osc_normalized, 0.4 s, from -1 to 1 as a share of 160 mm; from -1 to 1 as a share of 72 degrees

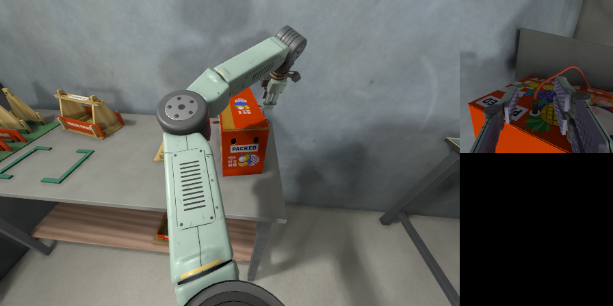R 921 -103 199, 49 8 -87, -86 -14 -50, 45. Camera 240 5 498, 76 4 -65, 6 -100 0

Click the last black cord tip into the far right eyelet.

[-0.084, -0.277, 0.143, 0.000, 0.000, 0.000, 0.16]
